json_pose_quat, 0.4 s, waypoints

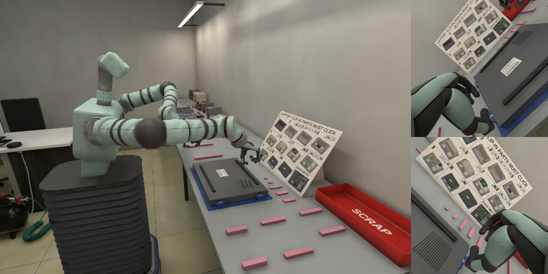R 644 -366 138, 5 -1 -100, 100 0 5, 15, tips 14 20 91, 14 59 92, 5 37 62. L 454 -107 138, 5 -1 -100, -100 1 -5, 15, tips 14 -20 90, 14 -59 92, 5 -37 62. Base. Camera 278 -1110 534, 22 92 -32, 97 -25 -3
{"right": {"position": [0.644, -0.366, 0.138], "rotation": [0.020, 0.706, 0.708, 0.016], "gripper": 0.015, "thumb": [0.014, 0.020, 0.091], "index": [0.014, 0.059, 0.092], "middle": [0.005, 0.037, 0.062]}, "left": {"position": [0.454, -0.107, 0.138], "rotation": [0.016, -0.702, 0.712, -0.022], "gripper": 0.015, "thumb": [0.014, -0.020, 0.090], "index": [0.014, -0.059, 0.092], "middle": [0.005, -0.037, 0.062]}, "base": [0.000, 0.000, 0.000]}

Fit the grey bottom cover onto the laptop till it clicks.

{"right": {"position": [0.642, -0.369, 0.144], "rotation": [0.019, 0.706, 0.708, 0.015]}, "left": {"position": [0.452, -0.104, 0.144], "rotation": [0.015, -0.702, 0.711, -0.018], "index": [0.015, -0.059, 0.091]}}
